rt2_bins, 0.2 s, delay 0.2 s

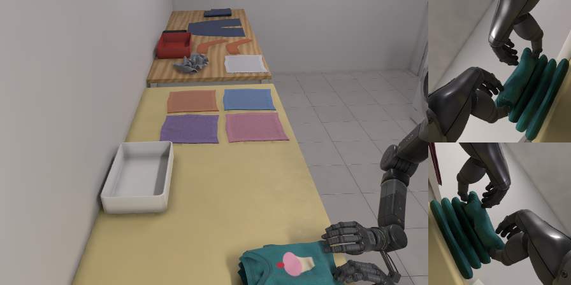R 374 -56 88, 99 1 -16, 13 53 84, 32, tips 15 23 124, 21 70 125, 4 71 125, -13 71 121, -28 73 109. L 374 52 88, 99 1 -16, -14 53 -84, 32, tips 15 -23 124, 21 -70 125, 4 -70 125, -12 -71 121, -27 -73 109. Base. Camera 661 573 823, 0 -85 -53, -100 2 -3

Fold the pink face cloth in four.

0 125 124 142 131 144 126 170 128 128 128 128 128 128 128 128 128 128 128 128 128 128 128 125 133 141 126 144 130 170 128 128 128 128 128 128 128 128 128 128 128 128 128 128 128 128 128 128
